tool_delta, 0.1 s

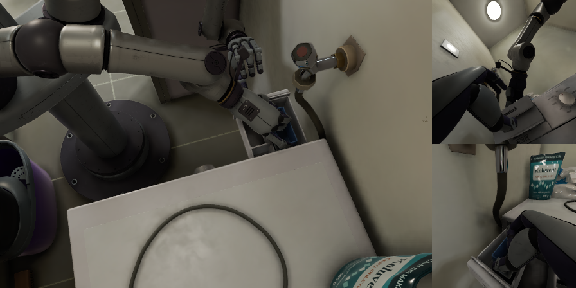R 153 725 349, 60 77 23, 53 -16 -83, 1, tips 13 11 139, 22 31 83, 5 27 83, -18 119 134. L 62 729 459, 21 12 -97, -2 99 12, 69, tips 17 -9 136, 26 -94 138, 6 -95 138, -16 -95 134. Camera 1538, -2 93 36, 100 2 0

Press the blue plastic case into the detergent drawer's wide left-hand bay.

R496499505500500500499t496517499i500500500m500500500r501486503 L500500500500500500501t500499500i500500500m500500500r500500500
